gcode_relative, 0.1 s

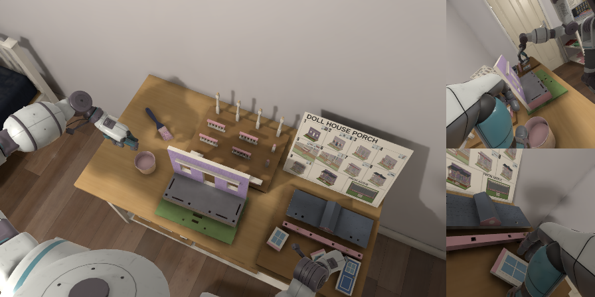R 400 -499 49, 2 -2 -100, 63 -78 3, 71, tips 21 12 154, 34 105 155, 9 103 155. L 564 360 175, -2 -26 -97, 5 97 -26, 19, tips 24 -30 133, 26 -86 135, 9 -54 93. Base. Camera 79 -208 1441, 42 15 -89, 32 -95 0

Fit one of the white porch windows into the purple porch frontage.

T1 G91 G1 X0.0 Y0.0 Z0.0 A0.0 B0.0 C0.0 S67.2
T1 M100 (thumb) 0.0 1.1 -0.5
T1 M100 (index) 0.0 -0.9 0.0
T1 M100 (middle) 0.0 -1.3 0.0
T2 G91 G1 X-0.5 Y0.5 Z-0.2 A0.0 B0.0 C0.0 S19.5
